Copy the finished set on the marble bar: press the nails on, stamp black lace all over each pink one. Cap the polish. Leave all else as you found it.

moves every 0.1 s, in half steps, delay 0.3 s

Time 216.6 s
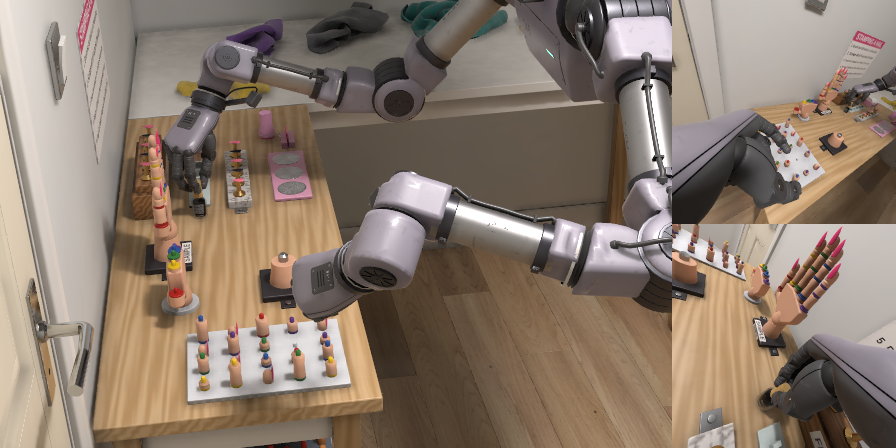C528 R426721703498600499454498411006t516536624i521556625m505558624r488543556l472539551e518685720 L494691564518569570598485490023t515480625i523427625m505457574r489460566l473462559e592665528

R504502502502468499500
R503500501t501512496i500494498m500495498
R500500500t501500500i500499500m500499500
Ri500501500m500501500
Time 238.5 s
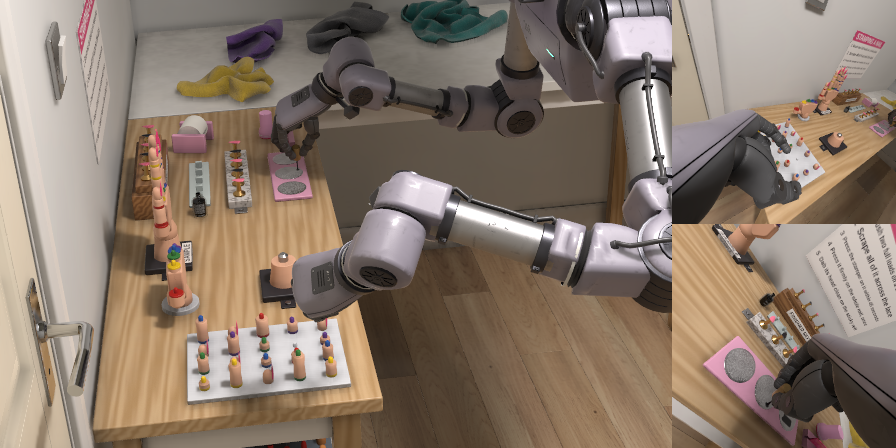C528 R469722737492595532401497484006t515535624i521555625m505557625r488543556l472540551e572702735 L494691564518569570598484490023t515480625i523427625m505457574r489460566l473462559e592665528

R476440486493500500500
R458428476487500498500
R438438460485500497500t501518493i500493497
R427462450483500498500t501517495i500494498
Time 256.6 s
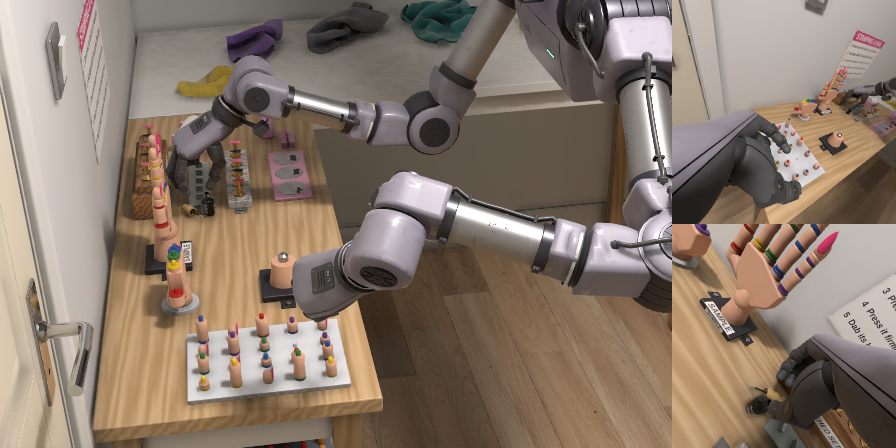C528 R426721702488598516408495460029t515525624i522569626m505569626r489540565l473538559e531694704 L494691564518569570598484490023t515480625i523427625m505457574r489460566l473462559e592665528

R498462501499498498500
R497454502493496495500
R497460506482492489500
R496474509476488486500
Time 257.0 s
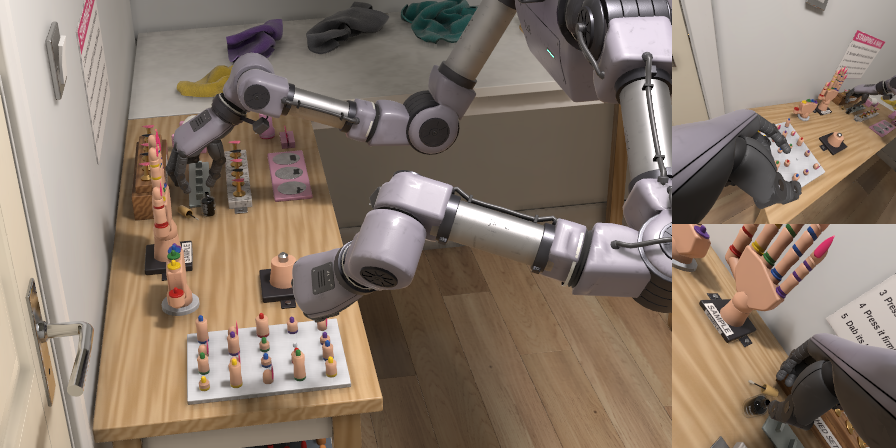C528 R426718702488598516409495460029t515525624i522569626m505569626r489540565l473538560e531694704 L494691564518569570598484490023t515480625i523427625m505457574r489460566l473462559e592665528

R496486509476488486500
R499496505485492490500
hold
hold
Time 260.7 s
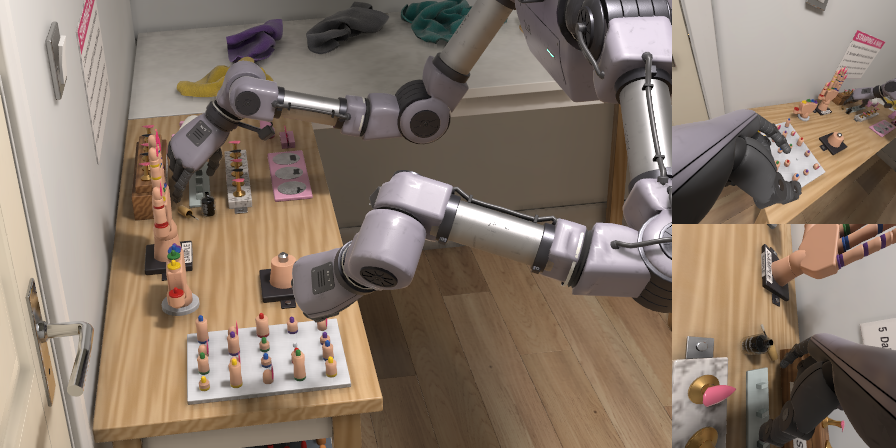C528 R421727718470586542434514426053t515500624i525592626m505543575r489540565l473538560e528693713 L494691564518569570598484490023t515480625i523427625m505457574r489460566l473462559e592665528

R500510500
R499520498499500498500
R503518494497498495500
R507508489497496490500
R509502483495494487500
R510502481493494483500
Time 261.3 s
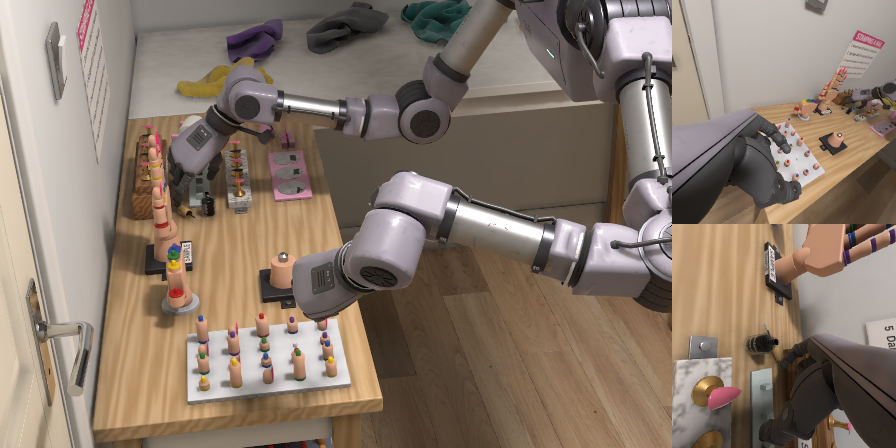C528 R421730718471586542434514426052t515500624i525592626m505543575r489540565l473538560e528693713 L494691564518569570598484490023t515480625i523427625m505457574r489460566l473462559e592665528

R510498481495494482500
R511498482495494482500
R511498480495496482500
R512498481495496482500
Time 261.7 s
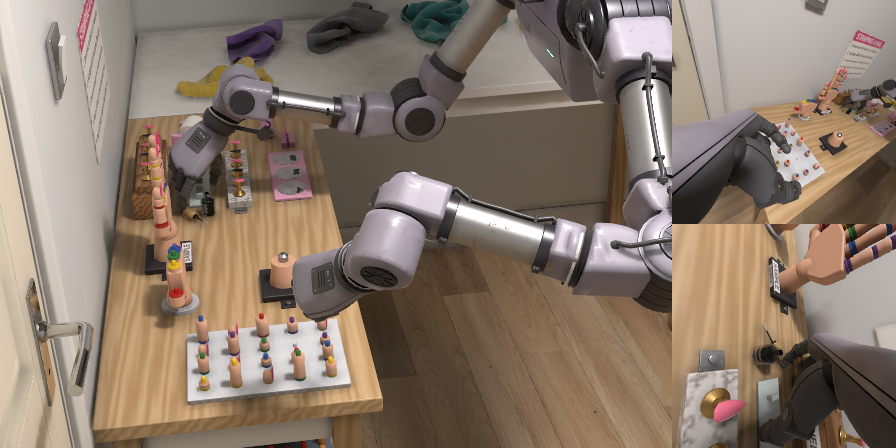C528 R423730714478590537439517423052t515500624i525592626m505543575r489540565l473538560e525692712 L494691564518569570598484490023t515480625i523427625m505457574r489460566l473462559e592665528

R510498481495496482500
R511498482496496484500
R509498483496496484500
R507496484497496486500
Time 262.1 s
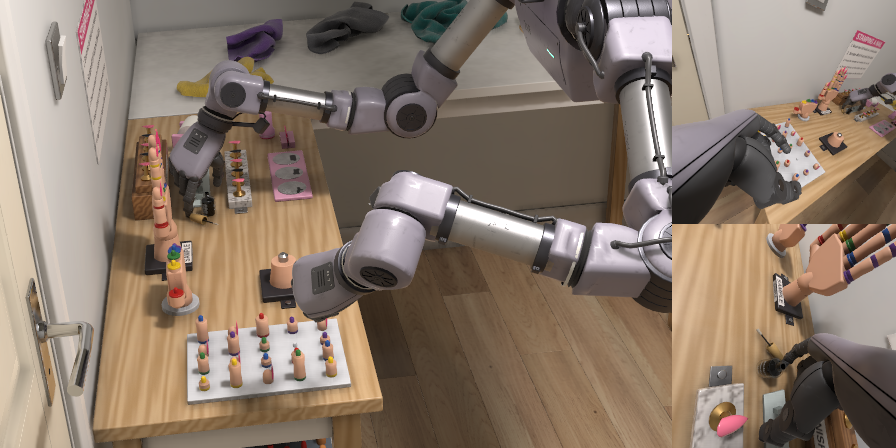C528 R426730710489594533444522420052t515500624i525592626m505543575r489540565l473538560e522689711 L494691564518569570598484490023t515480625i523427625m505457574r489460566l473462559e592665528

R501480495
R496464505
R495454507499500498500
R496452505
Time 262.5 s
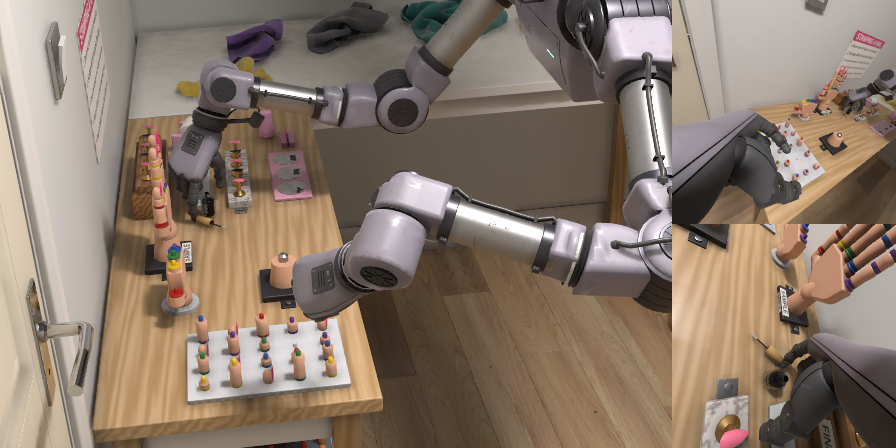C528 R428729706498595531449525418052t515500624i525592626m505543575r489540565l473538560e518686709 L494691564518569570598484490023t515480625i523427625m505457574r489460566l473462559e592665528

R497466502
hold
R503500501
hold
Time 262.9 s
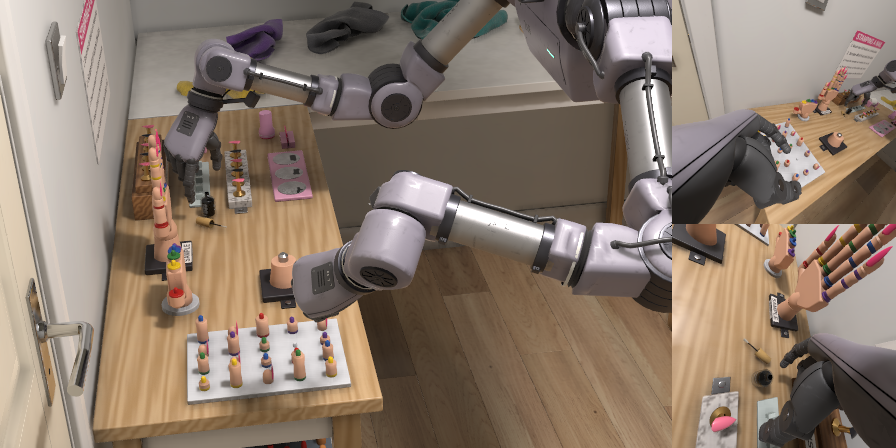C528 R427720707498595530450525417052t515500624i525592626m505543575r489540565l473538560e515684710 L494691564518569570598485490023t515480625i523427625m505457574r489460566l473462559e592665528

R500500500
hold
hold
R500488500t500505500i500497500
R499476498t500508500i499493500
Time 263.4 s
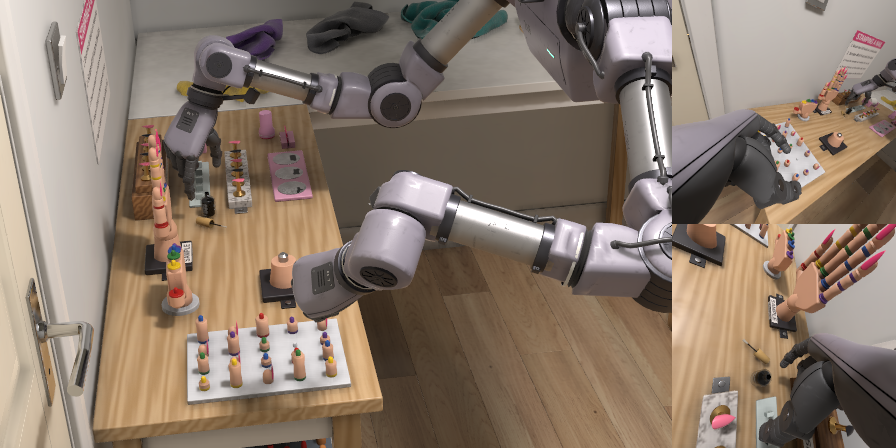C528 R427719707499595530450526418052t515500624i525592626m505543575r489540565l473538560e515684710 L494691564518569570598484490023t515480625i523427625m505457574r489460566l473462559e592665528

R499474491494506501500t500511500i499490500
R502482483485512502500t500511500i499489500
R507492475478518501500t500511500i499489500
R508502470473520502500t500510500i499489500
R506508467470522504500t500508500i499489500
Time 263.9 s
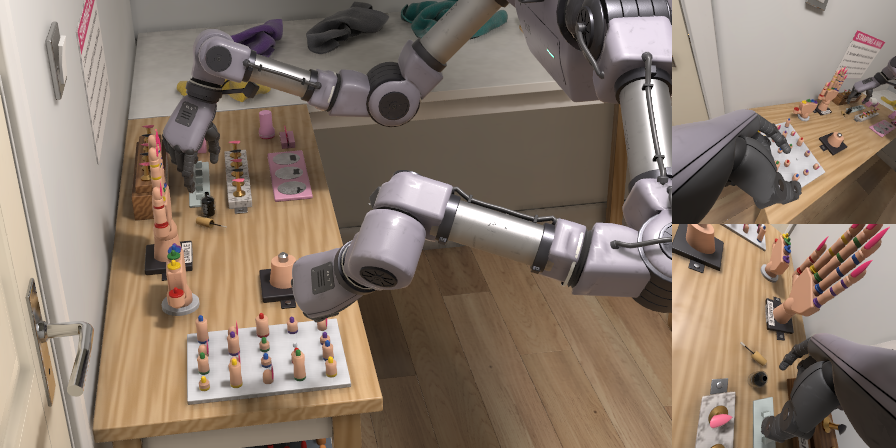C528 R427715707499596529448524418042t515507624i524585626m505543575r489540565l473538560e515683710 L494691564518569570598485490023t515480625i523427625m505457574r489460566l473462559e592665528

R507508468470522504500t500507500i500495500
R507510473471522503500t500507500i500495500
R505516476474520503500t500503499i499493498m500500499l500500499
R503522485485512502500t500499500i500498500l500499500
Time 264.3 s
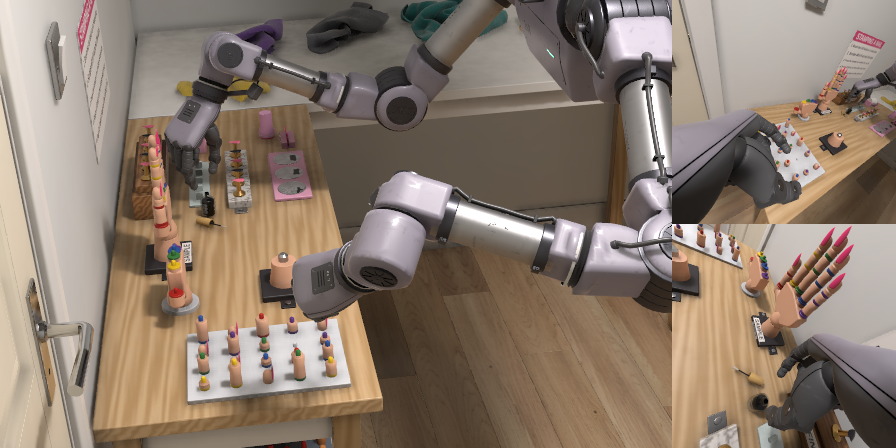C528 R428715700500599511437508423023t515520624i523572626m505543575r489540565l473538560e519687712 L494691564518569570598484490023t515480625i523427625m505457574r489460566l473462559e592665528

R501528490t500501500
R500530496t500504500i500497500
R501530497t501514497i499487496m500500497r500500498l500500498
R500528500t500501500i500501500m500500501r500500501l500501500
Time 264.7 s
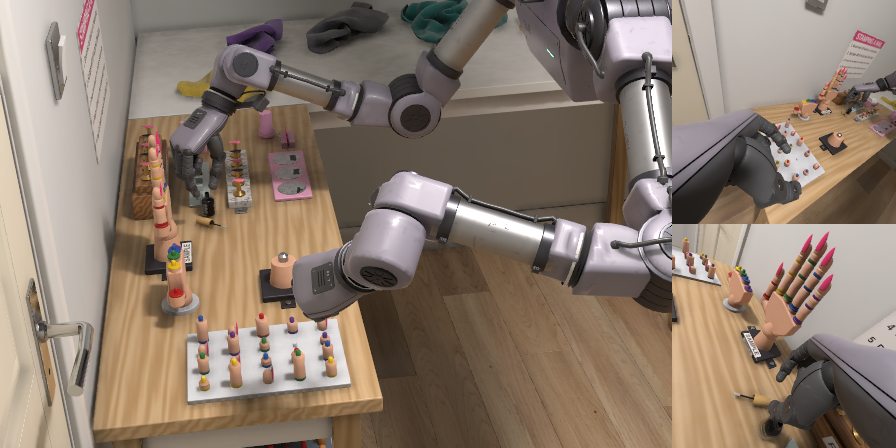C528 R430718694499600494427495432015t515525624i522565625m505543574r489540565l473538559e524691714 L494691564518569570598484490023t515480625i523427625m505457574r489460566l473462559e592665528

R500524500m500500501
R500514500l500500501
R500506500
hold
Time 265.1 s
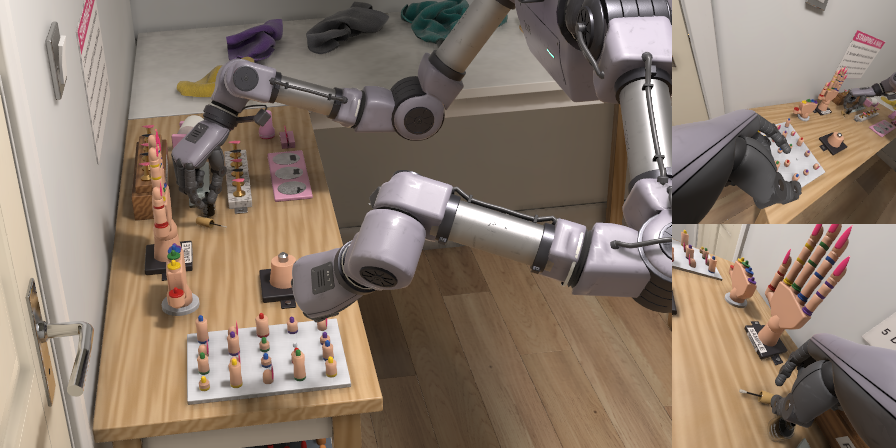C528 R430725694499600494427495432003t516533623i521558623m505543572r489540565l473537558e525691713 L494691564518569570598484490023t515480625i523427625m505457574r489460566l473462559e592665528

hold
hold
hold
R500510500500498500500
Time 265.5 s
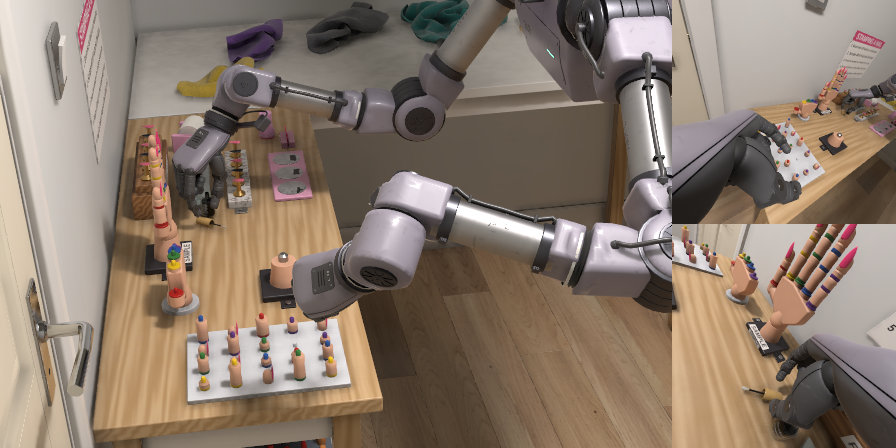C528 R430727694499600494427495432014t515527624i522567626m505543574r489540566l473537559e526692713 L494691564518569570598484490023t515480625i523427625m505457574r489460566l473462559e592665528

R501520497
R501524497500498500500
R499522498
R499518498
R499514498
R500510500
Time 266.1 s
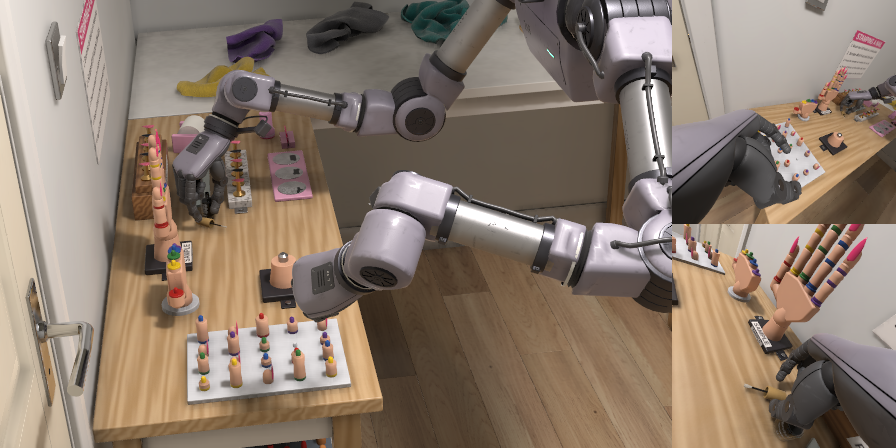C528 R430730693499600494428495431014t515527624i522567626m505543574r489540566l473537559e526692713 L494691564518569570598484490023t515480625i523427625m505457574r489460566l473462559e592665528

hold
hold
Rt500501500i500499500
Rt500504500i500495500
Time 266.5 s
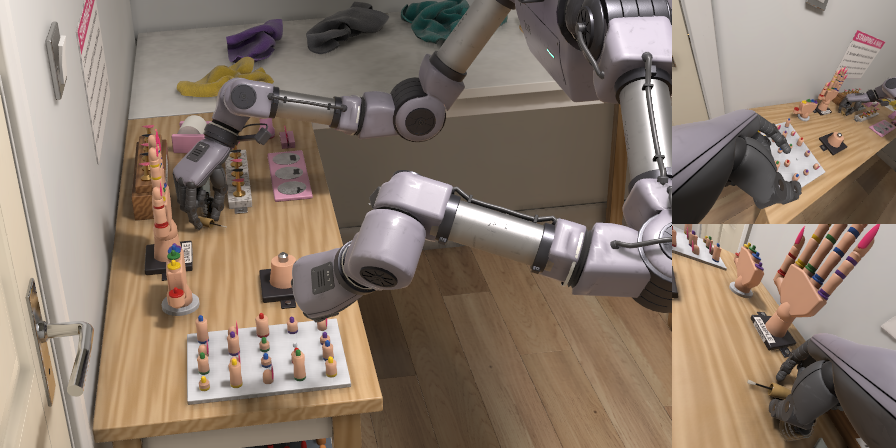C528 R429733693499600494428495431014t515527624i522567626m505543574r489540566l473537559e526692713 L494691564518569570598484490023t515480625i523427625m505457574r489460566l473462559e592665528

hold
Rt500504500i500495500
Rt500504500i500495500
Ri500495500
Rt499504500i499495500
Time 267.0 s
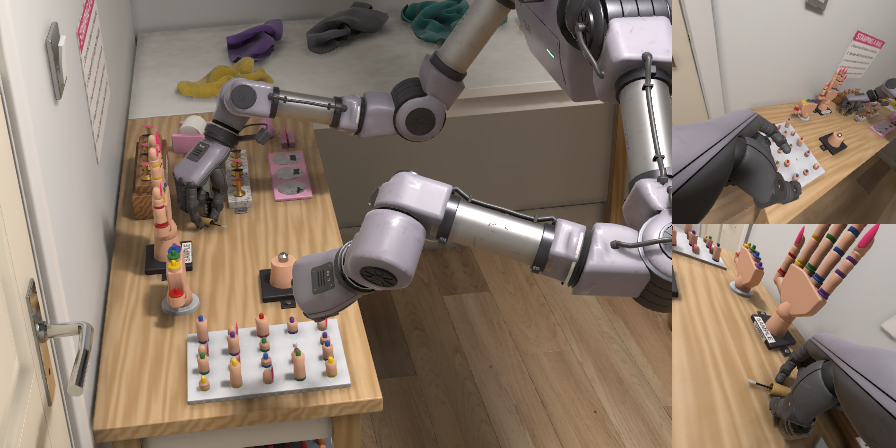C528 R429733693499600494428495431009t515529624i522562626m505543574r489540566l473537559e526692713 L494691564518569570598484490023t515480625i523427625m505457574r489460566l473462559e592665528

Rt500501500i500498500
Rt501511497i499489496m500500498r500500498l500500499
Rt502521492i498479490m500500497r500500497l500500497
Rt503527489i498473486m500500497
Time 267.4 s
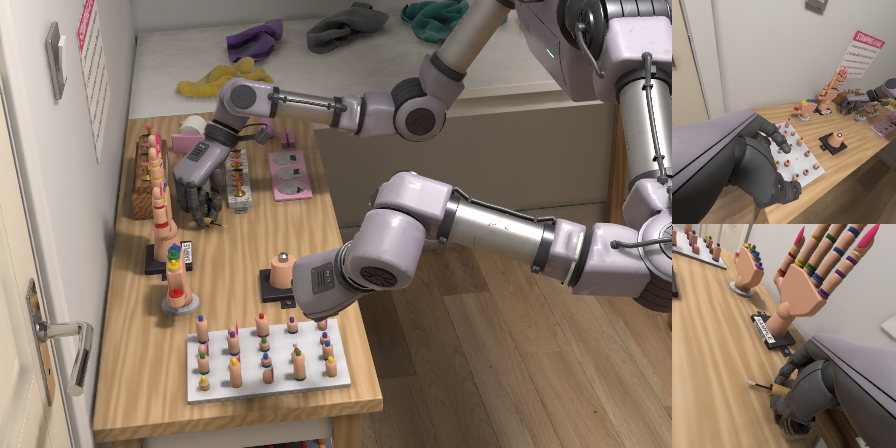C528 R429733693499600494428495431005t515532625i521559626m505543574r489540566l473537559e526692713 L494691564518569570598484490023t515480625i523427625m505457574r489460566l473462559e592665528

Rt504526489m500500497r500500497
Rt506527489i498473486m500500497r500500497l500500498
Rm500500497l500500498
Rt508526490m500500497r500500497l500500498
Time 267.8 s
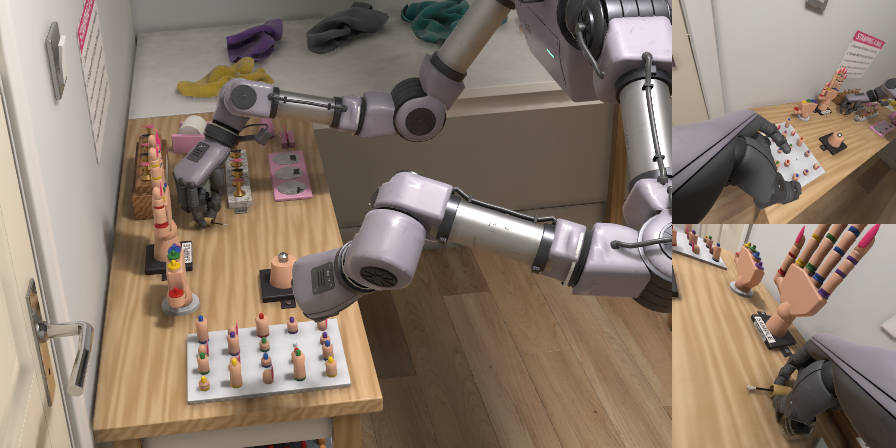C528 R429733693499600494428495431001t512534623i521557625m505543571r489540564l473537557e526692713 L494691564518569570598484490023t515480625i523427625m505457574r489460566l473462559e592665528

R501498497m500500497l500500498
R506492494
R513488486500502500500t509526489m500500497r500501497l500501498
R524490473500510500500
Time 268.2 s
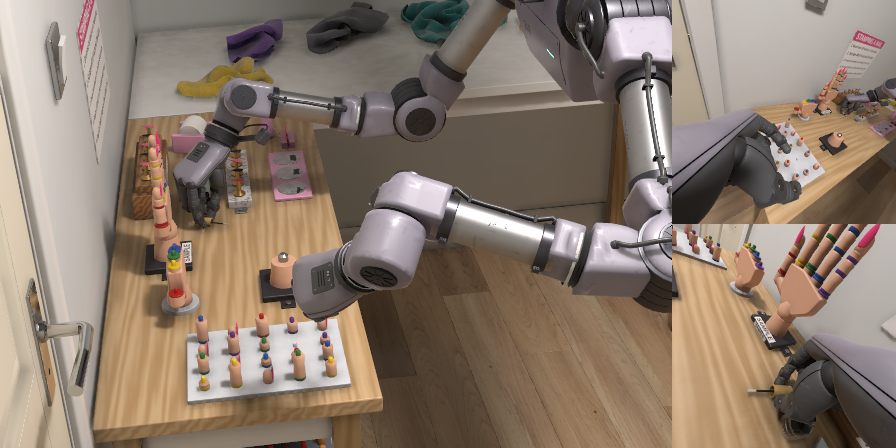C528 R429733693499600494428495431000t511535623i521557625m505543567r489540560l473537555e526692713 L494691564518569570598484490023t515480625i523427625m505457574r489460566l473462559e592665528

R534496462500520500500
R540500457500526500500t509526489m500501498r500501499l500501499
R540500457500526500500
R537500460500524500500
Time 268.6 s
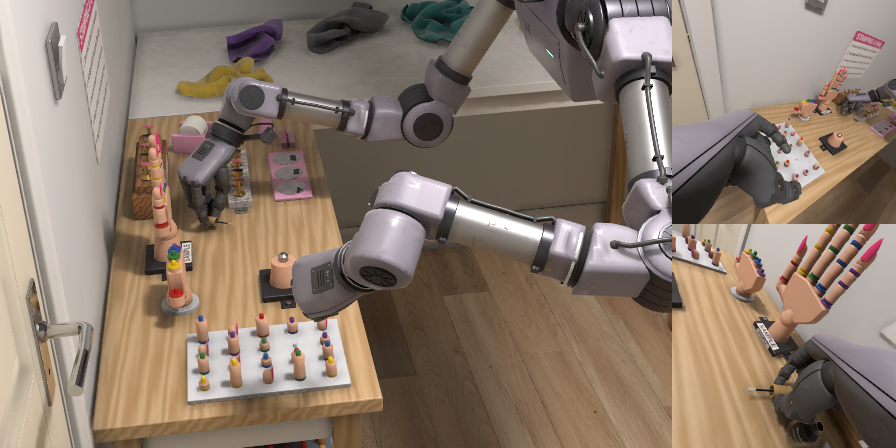C528 R433731689499600494425495435001t512535624i521557625m505543564r488541557l473538552e529694710 L494691564518569570598484490023t515480625i523427625m505457574r489460566l473462559e592665528

R529504467500520500500
R519508477m500501500r500501499l500501499
R511510487
R506508494500500500500
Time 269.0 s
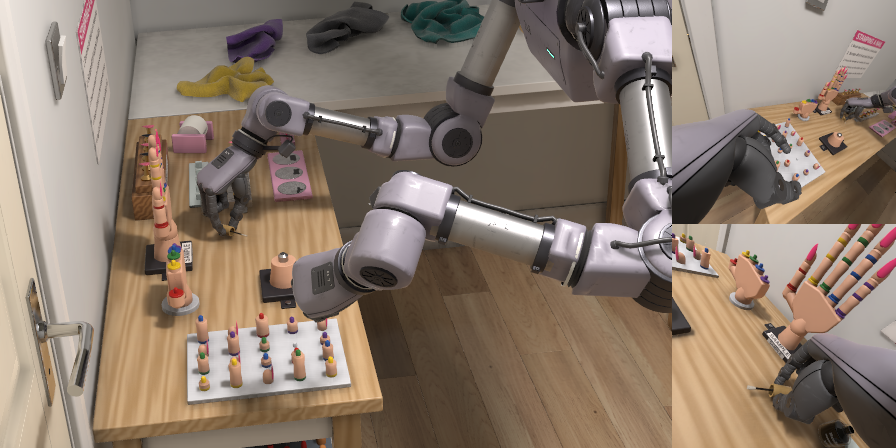C528 R441731681497600494414495450002t513534624i521557625m505544563r488542556l472539552e540698699 L494691564518569570598484490023t515480625i523427625m505457574r489460566l473462559e591665528

Rt506520492i498479490
Rt502507498i499493497
Rt500499500i500501500
hold
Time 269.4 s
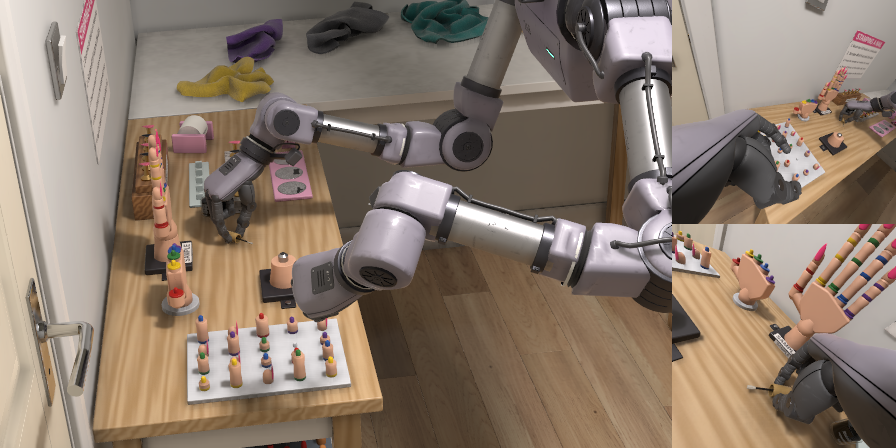C528 R444733678497600494412495452002t513534624i521557625m505545563r488543555l472540551e544699694 L494691564518569570598484490023t515480625i523427625m505457574r489460566l473462559e591665528

Rt500499500
Ri500500499
Rt500498500i500502500
Rt501494500i501507500m500499503r500498503l500499503
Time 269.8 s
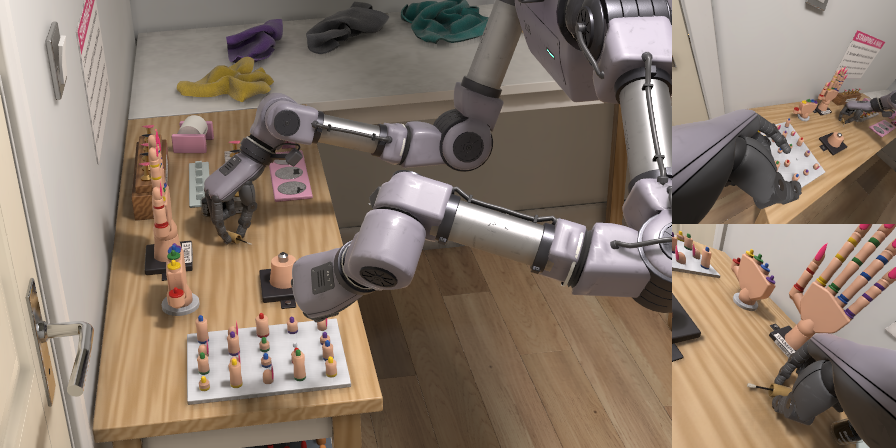C528 R444733678497600494412495452005t513532624i522559626m505545563r488543555l472540551e544699694 L494691564518569570598484490023t515480625i523427625m505457574r489460566l473462559e592665528

Rt502492500i501509500m500499506r500499505l501498505
Rt502494500i501506500r500499506l501498506
Rt501498500m500500506r500499506l500499505
Rm500500505r500499505l500500504
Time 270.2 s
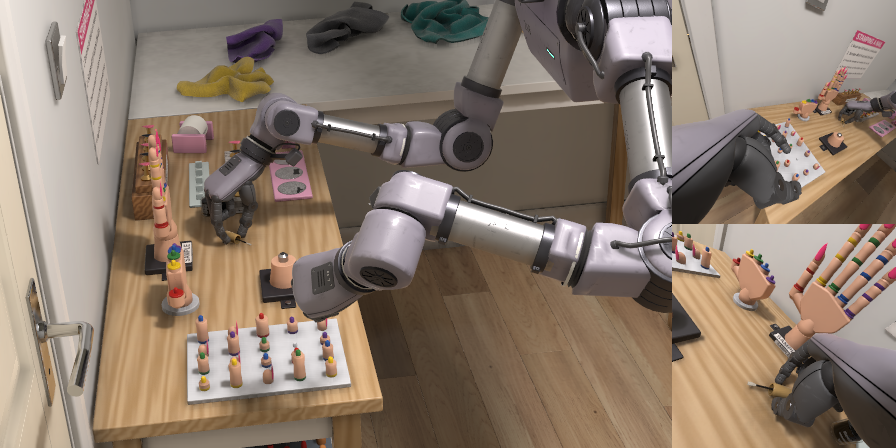C528 R444733678497600494412495452010t513529624i522563626m505545564r488542557l472539552e544699694 L494691564518569570598484490023t515480625i523427625m505457574r489460566l473462559e592665528

R498500501499500498500m500499505r500499504
R495498503494494494500
R492494507488486486500
R488492511485482481500
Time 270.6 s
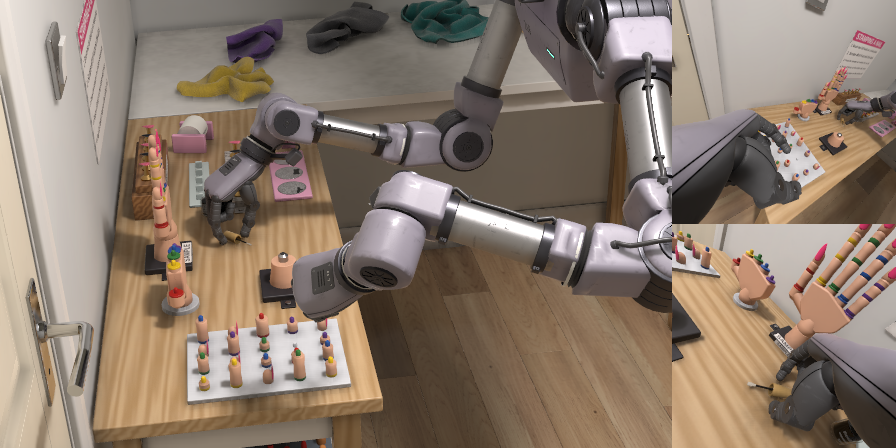C528 R444733678497600494412495452016t515525624i522568626m505544572r489541564l473538559e544699694 L494691564518569570598484490023t515480625i523427625m505457574r489460566l473462559e592665528

R486490512481480479500
R485492511479482475500
R487494510478486473500
R487496510477492472500
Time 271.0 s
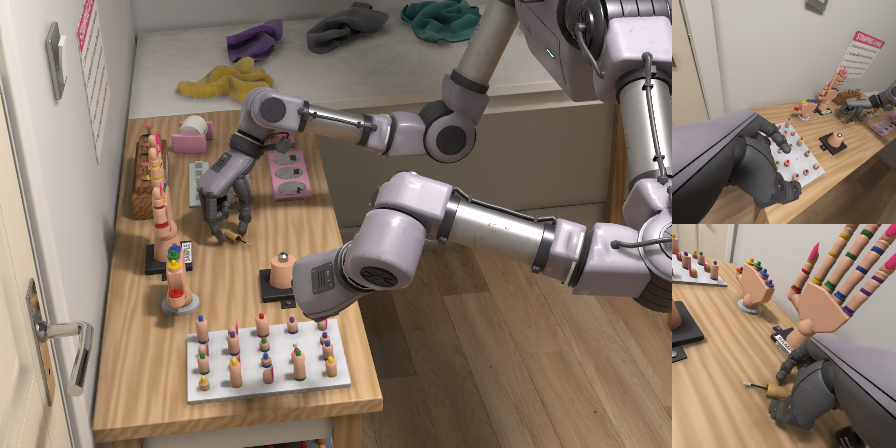C528 R442732679509599486417499444016t515525624i522568626m505543574r489540566l473538559e538697701 L494691564518569570598485490023t515480625i523427625m505457574r489460566l473462559e592665528

R490498510478496469500
R489500509478500469500
R489502509479500471500
R491502508482500473500
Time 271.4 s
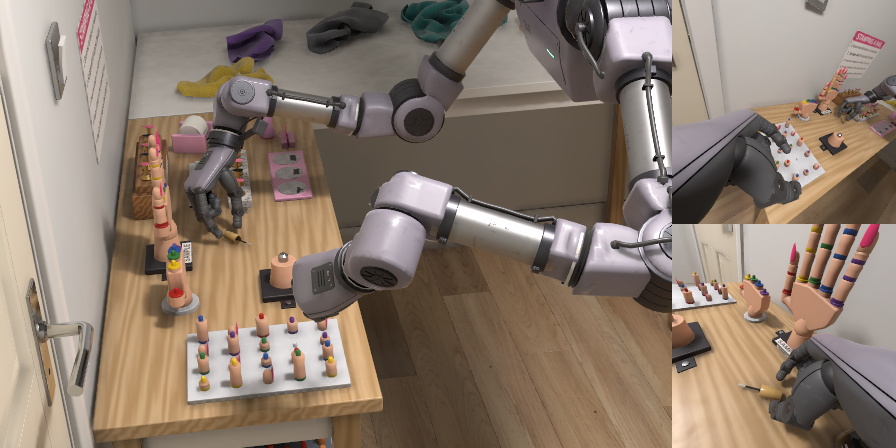C528 R440731681530591472423506436015t515525624i522568626m505543574r489540566l473538559e525691710 L494691564518569570598485490023t515480625i523427625m505457574r489460566l473462559e592664528

R491502505484500477500
R495500503490500487500
hold
hold
